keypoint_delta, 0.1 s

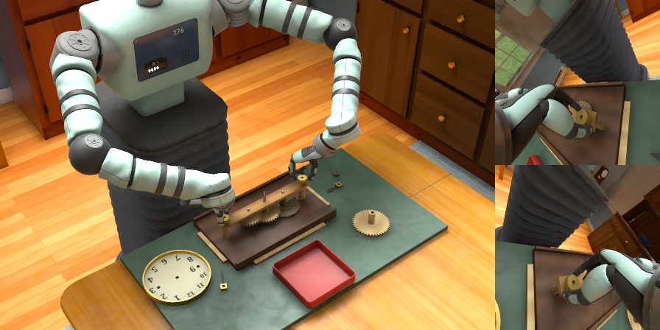R -96 1159 1207, -1 100 -1, 22 1 98, 19, tips 13 17 104, 12 61 106, 6 36 62. L 113 1159 1356, 0 100 0, 100 0 -4, 18, tips 13 -18 105, 12 -61 105, 5 -36 62. Base. Camera 1264, -2 63 77, 100 3 0

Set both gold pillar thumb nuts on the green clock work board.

R499500499483501505520500497t499500500i500500500m500500500 L499500500493500484510501513t500500500i500500500m500500500 B500500500
